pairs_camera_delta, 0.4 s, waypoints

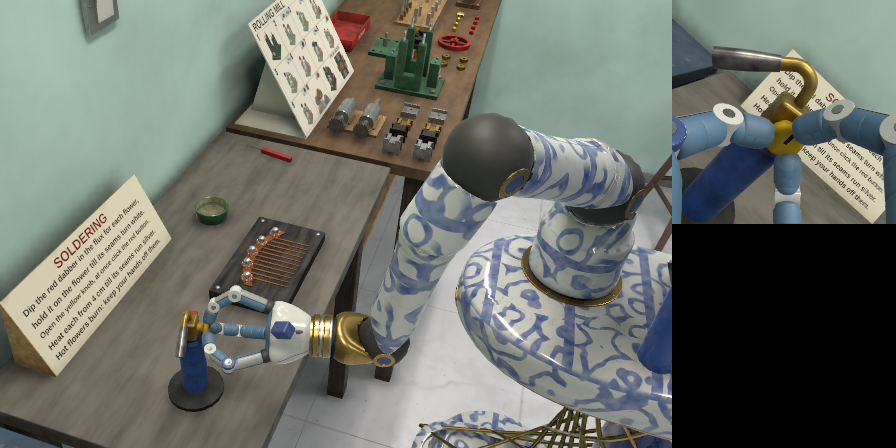R -184 145 912, -100 -7 -1, 4 -74 67, 16, tips 0 -15 132, 15 6 133, -13 10 132. Base. Camera 821, 6 -79 -61

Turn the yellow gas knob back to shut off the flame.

position x=+0 y=+3 z=+2 rotation rx=+0.0 ry=+0.2 rz=-0.3 grip=-2 thumb thumb_x=+0 thumb_y=-1 thumb_z=+0 index index_x=+1 index_y=+0 index_z=+0 middle middle_x=-1 middle_y=+0 middle_z=+0 | base forward=+0 left=+0 turn_left=+0.0
